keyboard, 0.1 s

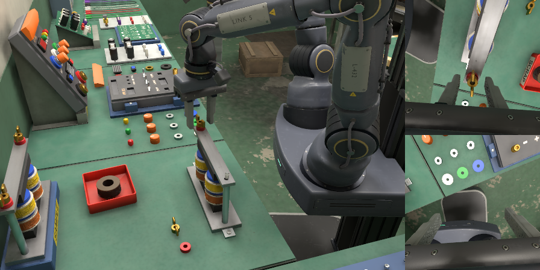R 44 370 1017, 0 100 0, 2 0 100, 110. L -5 448 751, 0 100 0, -89 0 -45, 42. Base. Camera 604, 0 55 84, 100 0 0

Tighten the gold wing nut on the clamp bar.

L> x40
